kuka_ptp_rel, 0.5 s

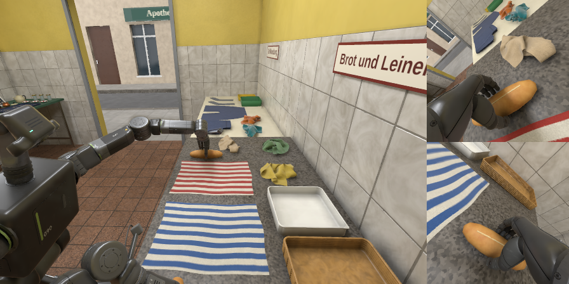R joints 115 61 -97 118 -115 75 -112, 523 -255 31, 0 1 -100, 99 -12 0, 60, tips 15 8 125, 21 84 125, 4 83 125, -12 82 122, -27 82 111. L joints -60 133 59 51 73 -84 89, 614 579 32, 0 0 -100, -7 -100 0, 63, tips 15 -7 124, 21 -86 125, 4 -83 125, -12 -83 122, -27 -82 111. Torso joints 168. Base. Camera 635 -550 604, 2 91 -41, 100 -3 -3

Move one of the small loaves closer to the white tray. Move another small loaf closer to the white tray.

R: GRIP(41.3)
R: SET_thumb({thumb_x 0.2, thumb_y 6.6, thumb_z -1.0})
R: SET_index({index_x 0.0, index_y -5.2, index_z 0.0})
R: SET_middle({middle_x -0.5, middle_y -0.2, middle_z -0.8})
R: SET_ring({ring_x 0.0, ring_y -1.4, ring_z 0.1})
R: SET_little({little_x 0.2, little_y 5.1, little_z -0.4})
L: GRIP(42.2)
L: SET_thumb({thumb_x 0.3, thumb_y -7.7, thumb_z 0.1})
L: SET_index({index_x 0.0, index_y 5.2, index_z 0.0})
L: SET_middle({middle_x -0.1, middle_y 0.7, middle_z -0.7})
L: SET_ring({ring_x 0.0, ring_y 1.1, ring_z 0.1})
L: SET_little({little_x 0.2, little_y -5.1, little_z -0.4})
